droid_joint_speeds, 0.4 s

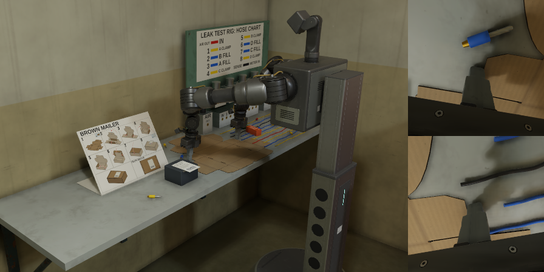R joints 86 15 -126 75 -50 1 -29, 597 -194 813, 10 0 -99, 3 -100 0, 0. L joints 78 24 -107 76 -63 -10 -37, 586 226 813, 11 1 -99, 3 -100 0, 0. Torso joints 789. Base. Camera -912 1780 1721, 63 -70 -34, -74 -67 1

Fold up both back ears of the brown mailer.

[0.00, 0.01, 0.00, 0.00, 0.00, 0.00, -0.01, 1.00, 0.00, -0.01, 0.00, 0.00, 0.00, 0.00, 0.01, 1.00, 0.000, 0.000, 0.000, 0.000]
